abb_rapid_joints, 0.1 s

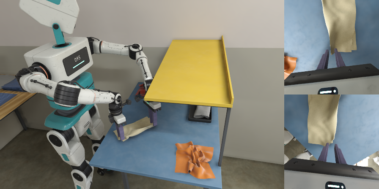R joints 95 19 -125 106 84 -57 37, 387 -79 42, 2 -1 -100, 78 -63 2, 24. L joints 82 18 -106 73 87 -68 -73, 525 90 41, 2 -2 -100, -77 63 -3, 24. Torso joints 408. Base. Camera 887 -815 841, -36 77 -52, 92 37 -9
T_ROB_R: MoveAbsJ [94.9,18.6,-124.9,105.6,83.8,-57.4,36.8], vmax, fine, tool0;
T_ROB_R: g_MoveTo 24.5;
T_ROB_L: MoveAbsJ [81.6,17.8,-106.0,72.7,87.1,-68.4,-72.6], vmax, fine, tool0;
T_ROB_L: g_MoveTo 24.4;
Set_torso [408.3];
Set_base [0.0,0.0,0.0];

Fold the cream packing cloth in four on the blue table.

T_ROB_R: MoveAbsJ [98.2,16.5,-125.3,108.6,82.2,-59.4,39.1], vmax, fine, tool0;
T_ROB_R: g_MoveTo 44.5;
T_ROB_L: MoveAbsJ [83.6,22.2,-105.8,80.6,85.0,-66.4,-65.8], vmax, fine, tool0;
T_ROB_L: g_MoveTo 44.4;
Set_torso [407.1];
Set_base [0.1,-0.1,0.0];
